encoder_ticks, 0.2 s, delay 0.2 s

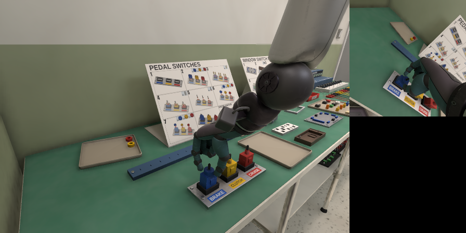R joints 48 43 17 135 -5 -31 -18, 392 -149 66, 0 0 -100, 96 -28 0, 14, tips 9 26 124, 22 65 126, 6 45 70, -10 42 62, -21 41 55. Torso joints 765. Base. Camera 265 191 330, 50 -78 -36, -84 -54 0
2596,2539,2242,3582,1997,1690,1838,14,9,26,124,22,65,126,6,45,70,-10,42,62,-21,41,55,765,0,0,2048

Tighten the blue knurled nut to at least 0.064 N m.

2596,2539,2242,3582,1997,1690,1838,0,7,40,124,25,50,123,6,45,69,-10,42,62,-21,41,55,765,0,0,2048
